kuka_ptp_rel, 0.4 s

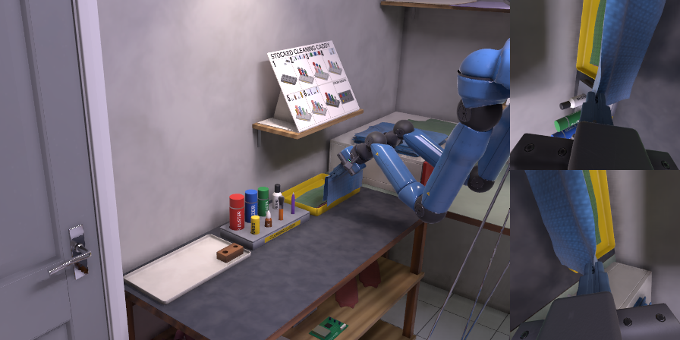R joints -9 10 111 -6 -76 -82, 626 -157 178, 71 0 -70, 70 0 71, 3. L joints -23 15 105 -17 -78 -69, 625 50 178, 71 1 -71, -71 -1 -71, 2. Torso joints 688. Base. Camera -414 1703 938, 61 -71 -36, -76 -66 0

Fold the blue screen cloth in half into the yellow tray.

R: PTP_REL {A1 3.47, A2 4.17, A3 -9.72, A4 2.08, A5 12.07, A6 -2.61}
R: GRIP(2.7)
L: PTP_REL {A1 -0.30, A2 5.24, A3 -11.75, A4 -3.66, A5 12.03, A6 3.13}
L: GRIP(0.0)
